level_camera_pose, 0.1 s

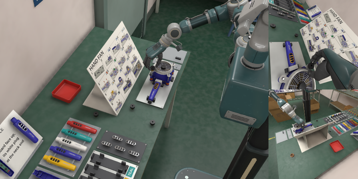R 157 1104 1247, 1 100 1, -93 1 -36, 28, tips 15 26 125, 24 69 126, 6 68 125, -10 40 65, -22 39 60. Base. Camera 1963, 4 72 69, 100 -5 0
R539776562501600501407501464028t500500500i500500500m500500500r500500500l500500500 B500500500

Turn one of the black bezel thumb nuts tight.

R539776561500600501421501438028t500499500l501500499
